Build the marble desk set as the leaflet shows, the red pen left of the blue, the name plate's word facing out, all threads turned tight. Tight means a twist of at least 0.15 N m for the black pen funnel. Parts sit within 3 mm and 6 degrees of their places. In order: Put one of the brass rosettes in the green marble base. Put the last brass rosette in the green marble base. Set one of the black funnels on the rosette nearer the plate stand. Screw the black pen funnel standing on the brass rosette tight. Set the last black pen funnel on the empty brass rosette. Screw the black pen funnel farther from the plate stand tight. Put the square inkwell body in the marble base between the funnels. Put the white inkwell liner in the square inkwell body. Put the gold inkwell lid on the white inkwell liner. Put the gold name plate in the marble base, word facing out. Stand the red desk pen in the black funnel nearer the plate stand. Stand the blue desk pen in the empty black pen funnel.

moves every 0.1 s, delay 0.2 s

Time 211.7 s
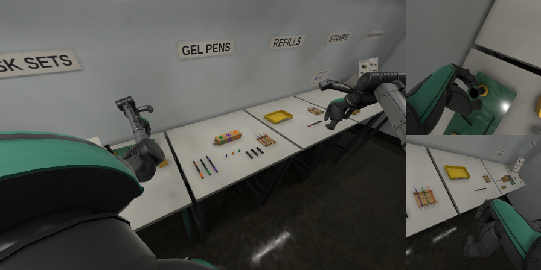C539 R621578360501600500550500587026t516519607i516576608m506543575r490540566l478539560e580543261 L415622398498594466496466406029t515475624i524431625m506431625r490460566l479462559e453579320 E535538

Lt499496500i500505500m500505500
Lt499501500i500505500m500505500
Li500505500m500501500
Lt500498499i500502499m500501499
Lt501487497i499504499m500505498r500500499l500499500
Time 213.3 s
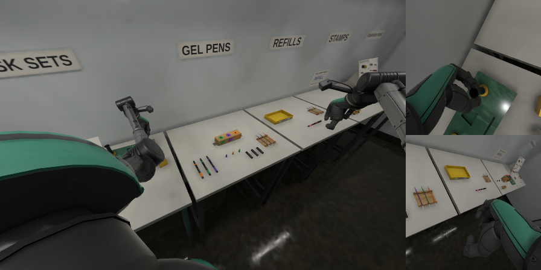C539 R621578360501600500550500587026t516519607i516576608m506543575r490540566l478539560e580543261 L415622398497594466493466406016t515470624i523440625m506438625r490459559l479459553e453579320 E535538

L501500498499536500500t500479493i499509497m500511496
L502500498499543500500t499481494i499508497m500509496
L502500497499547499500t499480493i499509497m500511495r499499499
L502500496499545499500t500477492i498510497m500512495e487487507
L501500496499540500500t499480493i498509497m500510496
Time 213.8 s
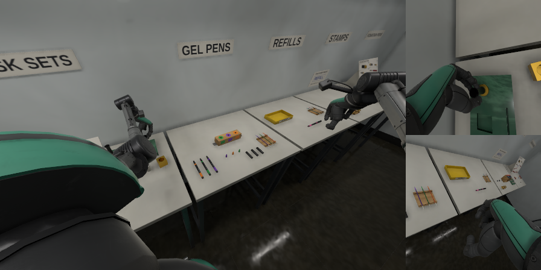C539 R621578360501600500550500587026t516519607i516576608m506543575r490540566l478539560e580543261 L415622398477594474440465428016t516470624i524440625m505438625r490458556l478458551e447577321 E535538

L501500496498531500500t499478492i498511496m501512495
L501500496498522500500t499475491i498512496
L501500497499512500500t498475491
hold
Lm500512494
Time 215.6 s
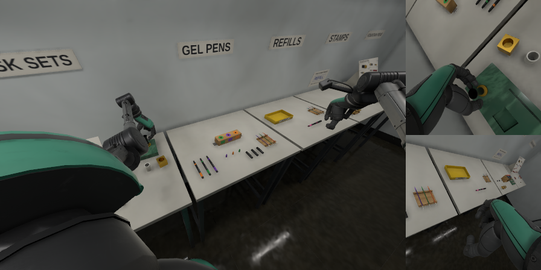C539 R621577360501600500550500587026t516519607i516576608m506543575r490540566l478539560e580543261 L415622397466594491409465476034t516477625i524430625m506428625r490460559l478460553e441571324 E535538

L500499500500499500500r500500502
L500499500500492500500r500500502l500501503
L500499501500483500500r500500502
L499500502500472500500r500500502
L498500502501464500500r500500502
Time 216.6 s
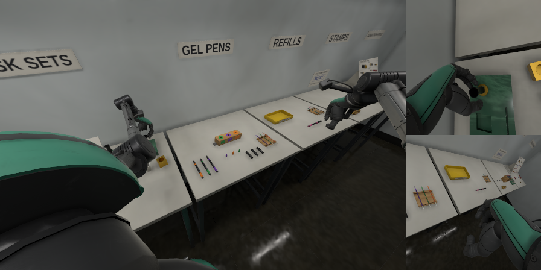C539 R621577360501600500550500587026t516519607i516576608m506543575r490540566l478539560e580543261 L415622397482594470451465420035t515478625i524429625m506429625r490460566l478461559e446576321 E535538

hold
hold
hold
L501500501
Lt500496500i500503500m500503500
Lt500494500i500505500m500505500
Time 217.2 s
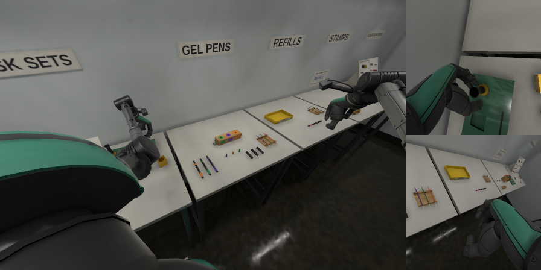C539 R621577360501600500550500587026t516519607i516576608m506543575r490540566l478539560e580543261 L415622398486594469463466413035t515478625i524429625m506429625r490460566l478461559e449578321 E535538

L500499500i500505500m500505500
Lt500495500i500505500m500505500
Lt500495500i500505500m500505500
Lt499500500i500505500m500505500
Li500505500m500505500
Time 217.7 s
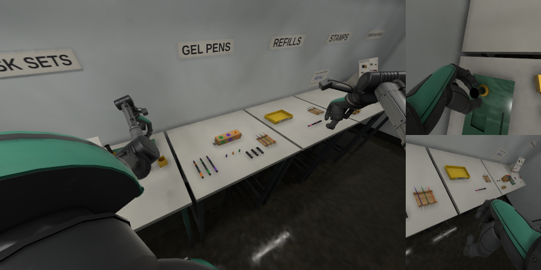C539 R621577360501600500550500587026t516519607i516576608m506543575r490540566l478539560e580543261 L415622398486594469463466413024t515473625i524434625m506434625r490460566l478461559e449577321 E535538

Li500505500m500506500
Lt500492498i499502499m500502499
Lt502481495i499505498m500506497r500499498l501499498
Lt503473491i498508496m500509494r500500497
Lt502475492i498509497l501499497
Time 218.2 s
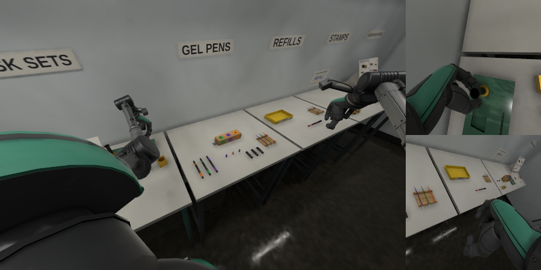C539 R621577360501600500550500587026t516519607i516576608m506543575r490540566l478539560e580543261 L415622398486594469463466413019t515473625i524440626m506439626r490460566l478461559e449577321 E535538

Li498510497m499512495r500500497
Lm499513495r500500497l500500498
Lr500500497l500500498
Lt502479493i499508497m500511495r500500497l500500498
Lt501481494i499507498m500510496l500499498
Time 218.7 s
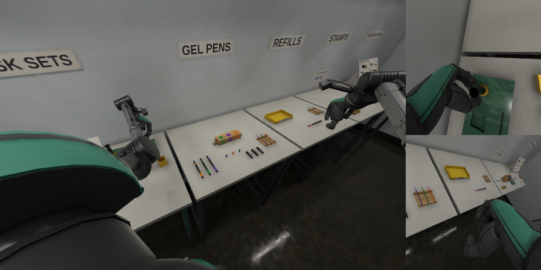C539 R621577360501600500550500587026t516519607i516576608m506543575r490540566l478539560e580543261 L415622398486594469463466413016t515470624i523440625m506438625r490460562l479460556e449578321 E535538

L500499500499501500500r500499497l500499498
L500499500499507500500l500499498
L501500499499516500500r500499498l500499498
L502500498499528500500
L502500498499537500500t501480493i498509496m500510495r500499499
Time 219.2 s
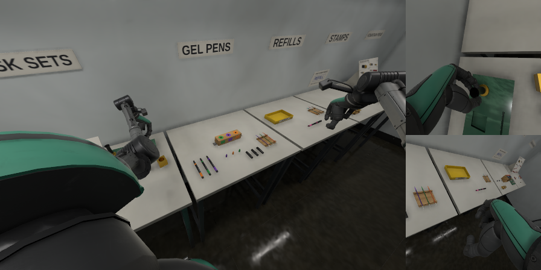C539 R621577360501600500550500587026t516519607i516576608m506543575r490540566l478539560e580543261 L415622398485594470459466415016t515470625i524439625m506438626r490459558l478459552e449577321 E535538

L502500497499540500500t499478492i498511496m500510495
L502499496499539500500t497476491i498513495m500510495r500499499
L502499495498532500500t495475490r499499499
L502499496498523500500t494476491i498514495
L502499496499512500500
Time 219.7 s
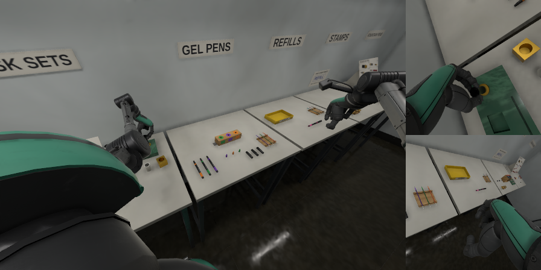C539 R621577360501600500550500587026t516519607i516576608m506543575r490540566l478539560e580543261 L415622398469594485417466456014t520468624i524438625m505441625r490458556l478459551e442572323 E535538

L502499496499504500500t491478491r500499500
hold
L502499497t490478491
hold
Lt492484495i498511497m501507497
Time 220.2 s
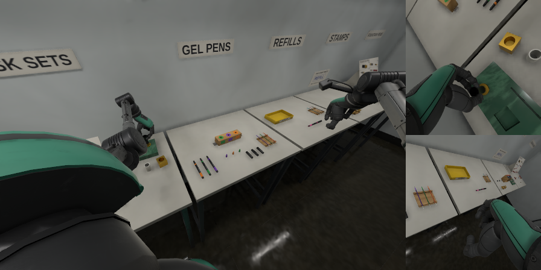C539 R621577360501600500550500587026t516519607i516576608m506543575r490540566l478539560e580543260 L415622398467594492410466475012t522467624i524438625m504442625r490457556l478458551e440571323 E535538

Lt497494498i499504499m501502499
Lt500501500i500499500m500499500
Lt500501500i500499500m500498500
Lt499502500i500498500m500497500
Lt499502500i500498500m500496500
Lt498506500i500495500m500491501r500501501l500501501
Lt495508500i499492500m501486501r500500503l501502503
Lt495506500i499495500m502485501r500501504l501502505
Lt495503500m502494500r500501503l500501503
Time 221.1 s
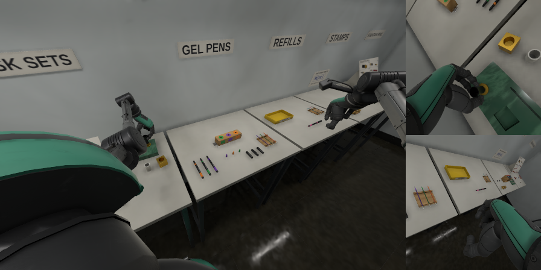C539 R621577360501600500550500587026t516519607i516576608m506543575r490540566l478539560e580543260 L415622397466594491410465475020t522471624i525434626m504439624r490457556l478459551e440570323 E535538

L500499500t497501500m502500500r500503504l500500502
L502492501r500502504l500500502
L505484502
L507477502r500500502
L508474502t499500500r500500502l501500502
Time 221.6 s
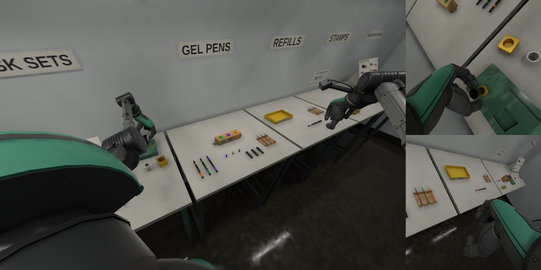C539 R621577360501600500550500587026t516519607i516576608m506543575r490540566l478539560e580543261 L416621397466594491410465475034t516477624i524429626m506428625r490460562l478461556e441570324 E535538

L508477501r500500502e508493505
L506483501
L503490501l500500501
Ll500500501
hold
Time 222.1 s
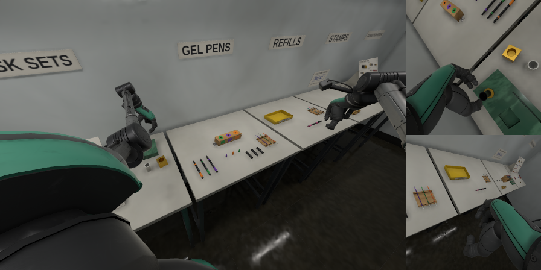C539 R621578360501600500550500587026t516519607i516576608m506543575r490540566l478539560e580543261 L419609398466594491410465475034t515477624i524429626m506428625r490460566l479461559e444568326 E535538

hold
L506494492502494501500t500506500i500494500m500494500
L513489482505486502500t500512500i500488500m500489500
L518486473506480503500t500514500i500486500m500486500
L520483467507476503500m500491500
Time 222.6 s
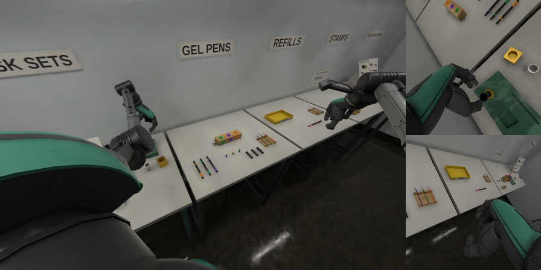C539 R621578360501600500550500587026t516519607i516576608m506543575r490540566l478539560e580543261 L421607396466594491412465469040t515480624i524426626m507425625r490460566l479461559e446570325 E535538

L521481464507473503500
L522481464507473503500e538524475
L522482465507473503500e536518475
L521482466507473503500e532515475
L521481466507473504500
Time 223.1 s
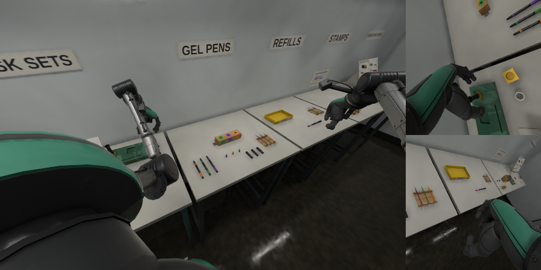C539 R621578360501600500550500587026t516519607i516576608m506543575r490540566l478539560e580543261 L432597378466593488438468428063t515492624i524414626m507414625r490460566l479461559e465588312 E535538

L521482466507473504500
L520484468507473503500e510515473
L518489471507473502500e493519473
L515499477507473500500e484520473
L511508485507474498500e480518473
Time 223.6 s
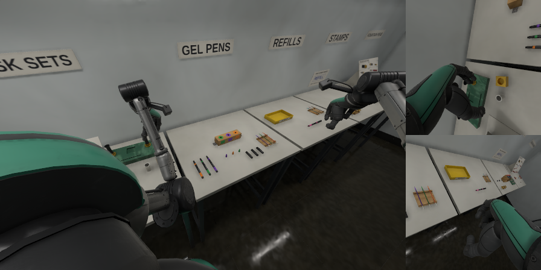C539 R621577360500600500550500587026t516519607i516576608m506543575r490540566l478539560e579543261 L443588360467593485483479404063t515492624i524414626m507414625r490460566l479461559e478596297 E535538

L506521495508475495500e478517471
L502533504509475493500e477515469
L497544512509477492500e472514469
L493550519510480491500e467511472
L491551521510482490500e468507477
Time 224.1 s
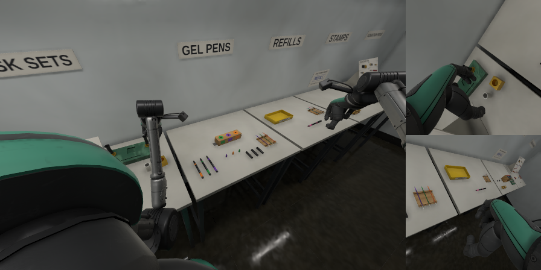C539 R621578360501600500550500587026t516519607i516576608m506543575r490540566l478539560e580543261 L447599357481597487529493405063t515492624i524414626m507414625r490460566l479461559e467606281 E535538

L492547519509484490500e471503482
L494535514507487493500e477501489
L496524510505491495500e483500494
L498512505e491500497
hold
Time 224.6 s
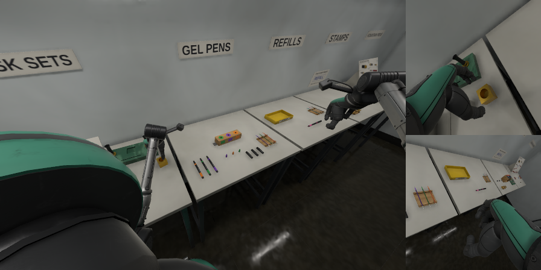C539 R621577360501600500550500587026t516519607i516576608m506543575r490540566l478539560e580543261 L444622366499600499556500417063t515492624i524414626m507414625r490460566l479461559e452609270 E535538

hold
hold
L498509501e491499498
L496519502500499500500e482498496
L496522501e480498495
L498520501e480497495
